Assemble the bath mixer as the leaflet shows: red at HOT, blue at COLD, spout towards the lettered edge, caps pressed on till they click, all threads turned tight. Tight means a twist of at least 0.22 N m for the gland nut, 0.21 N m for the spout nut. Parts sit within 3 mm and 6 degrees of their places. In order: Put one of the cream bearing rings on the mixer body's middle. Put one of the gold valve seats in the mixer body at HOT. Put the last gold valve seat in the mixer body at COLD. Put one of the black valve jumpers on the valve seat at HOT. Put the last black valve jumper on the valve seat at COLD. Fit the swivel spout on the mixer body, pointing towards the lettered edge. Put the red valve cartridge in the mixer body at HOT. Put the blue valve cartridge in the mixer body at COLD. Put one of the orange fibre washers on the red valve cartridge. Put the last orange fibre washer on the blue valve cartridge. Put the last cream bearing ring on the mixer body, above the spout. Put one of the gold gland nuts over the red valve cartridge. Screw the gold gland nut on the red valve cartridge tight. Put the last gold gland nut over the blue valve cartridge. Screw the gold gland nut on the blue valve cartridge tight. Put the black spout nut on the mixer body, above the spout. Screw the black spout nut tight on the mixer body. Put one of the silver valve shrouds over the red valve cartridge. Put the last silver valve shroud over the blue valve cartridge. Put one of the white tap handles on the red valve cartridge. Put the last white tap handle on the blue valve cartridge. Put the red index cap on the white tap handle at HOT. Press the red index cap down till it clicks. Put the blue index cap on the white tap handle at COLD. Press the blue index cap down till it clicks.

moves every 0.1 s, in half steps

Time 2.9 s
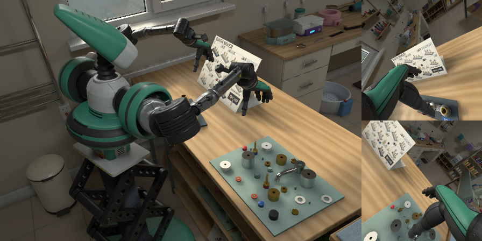C536 R551663487501600500568499574096t515488623i521606624m504606625r487607622l472604602e485612401 L510652565500600501432501427096t515512623i521394624m504394625r487393622l472396602e423623591

hold
B498498504
B491492514
B483483527
B476475539
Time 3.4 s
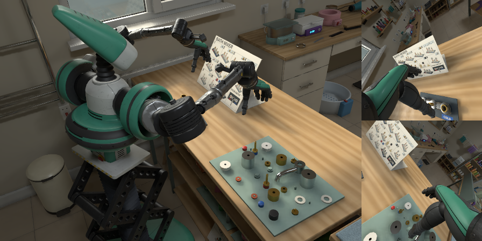C536 R551662489501600499564500577096t515488623i521606624m504606625r487607622l472604602e488612399 L506653565500600500436500423096t515512623i521394624m504394625r487393622l472396602e419623587

B473471545
B472471547
B474473543
B479479535
B487487522
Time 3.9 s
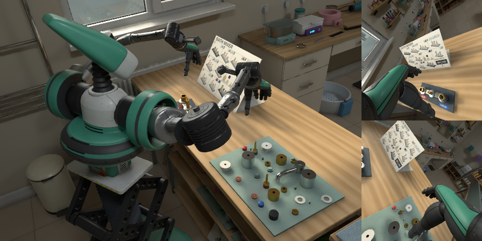C536 R552663490501600500552499585096t515488623i521606624m504606625r487607622l472604602e503612393 L497652558500600501447501415096t515512623i521394624m504394625r487393622l472396602e407623569

hold
hold
hold
hold
hold
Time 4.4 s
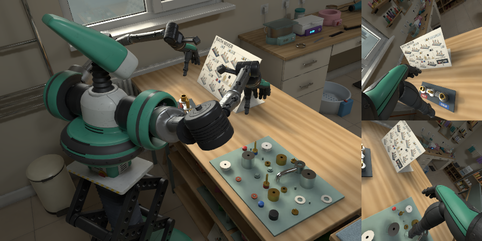C536 R552663491501600500552500586096t515488623i521606624m504606625r487607622l472604602e504612393 L496653559500600501448501415096t515512623i521394624m504394625r487393622l472396602e405623567

hold
hold
hold
hold
R500510500e506520499 L500510500e509534505
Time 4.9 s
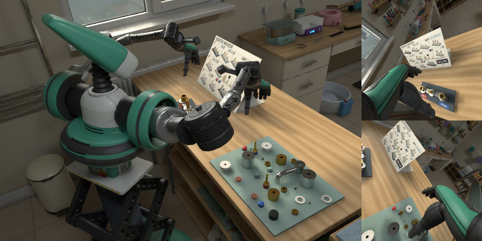C536 R552663491501600500552500586096t515488623i521606624m504606625r487607622l472604602e504612393 L496652559500600501448501415096t515512623i521394624m504394625r487393622l472396602e405623567

R502526500e510546499 L502528500e520578513
R502546502498500502500e510566501 L502550500498500502500e530612516
R501556504e506572503 L504560503e532622514
R501560504e502570502 L501562504e533622511
R500552500e496564499 L500552500e531612506
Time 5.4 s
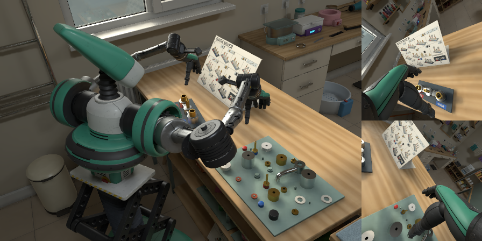C536 R553676491500600499552501585096t515488623i521606624m504606625r487607622l472604602e506626393 L497666559500600500448500415096t515512623i521394624m504394625r487393622l472396602e412648571

R498542498e494560501 L496540497e532600502
R497524495502500498500e490562501 L497524494e530574502
Re492544497 L497510495502500500500e518538502
R498498498
hold
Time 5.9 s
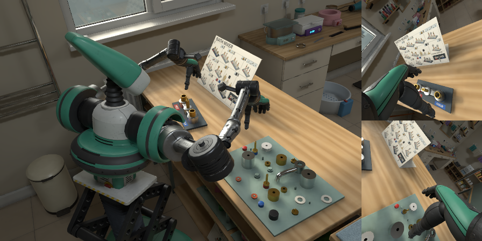C536 R552679491501600500552499585096t515488623i521606624m504606625r487607622l472604602e504638393 L497669559500600501448501415096t515512623i521394624m504394625r487393622l472396602e417663571

hold
L500502500
hold
L491500509e485494510
L469496518e463480523
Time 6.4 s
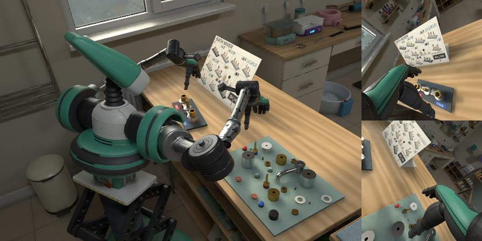C536 R552680490501600500552500585096t515488623i521606624m504606625r487607622l472604602e504638393 L495670559500600501448501415096t515512623i521394624m504394625r487393622l472396602e416663572

L450494527e439468534
L443492533e429464535
L456494526e442470524
L478496513e468484512
hold
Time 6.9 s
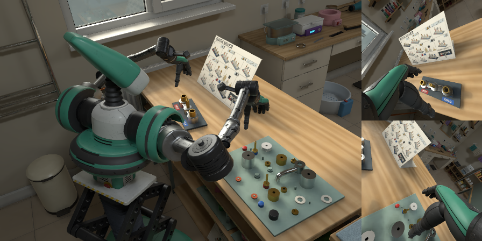C536 R552680491501600500552499585096t515488623i521606624m504606625r487607622l472604602e504638393 L485668565500600501448501415096t515512623i521394624m504394625r487393622l472396602e403656578

L502500498500500500500
hold
hold
L498502502498502500500
L497506504496504499500
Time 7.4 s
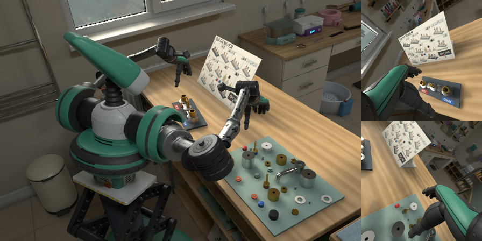C536 R552680490501600500552499585096t515488623i521606624m504606625r487607622l472604602e504637393 L486669565500600500447500415096t515512623i521394624m504394625r487393622l472396602e403656578

L497514506490506497500
L495522507487508494500e483540510
L492530511481510491500e474556511
L490536517477512489500e466566510
L485540522476512487500e456572508
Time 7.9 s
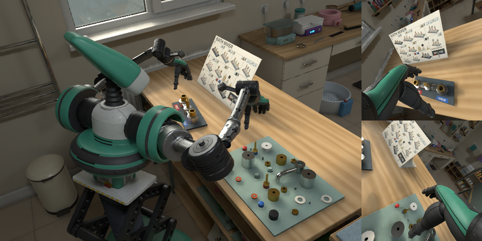C536 R552680490501600500552499585096t515488623i521606624m504606625r487607622l472604602e504637393 L484675567506599485440492420096t515512623i521394624m504394625r487393622l472396602e398666580

L478548525476512485500e449582505
L472552528476512483500e440588498
L467554534476510481500e431590491
L461556537479508479500e424588484
L452560540483506479500e416584477
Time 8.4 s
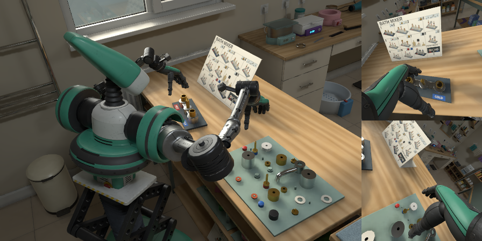C536 R552680490501600500552500585096t515488623i521606624m504606625r487607622l472604602e504637393 L477688574520592466431488429096t515512623i521394624m504394625r487393622l472396602e382687579

L444560541489502480500e412578468
L440560540493500481500e409568459
L434560537496500483500e409556455
L433556533500498486500e409544453
L433552529503498490500e415532454
